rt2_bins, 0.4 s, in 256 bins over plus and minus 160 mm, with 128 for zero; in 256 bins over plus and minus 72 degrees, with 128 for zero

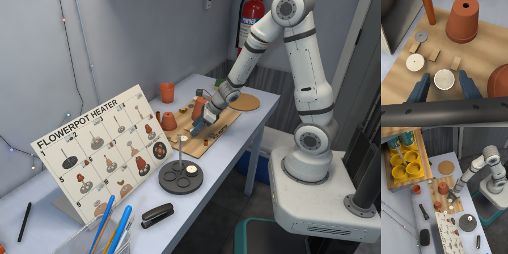R 485 -165 841, 59 3 -80, 5 -100 0, 52. Camera 366 763 1500, 12 -81 -57, -99 -15 0

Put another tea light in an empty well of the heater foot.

0 131 128 122 128 128 128 177
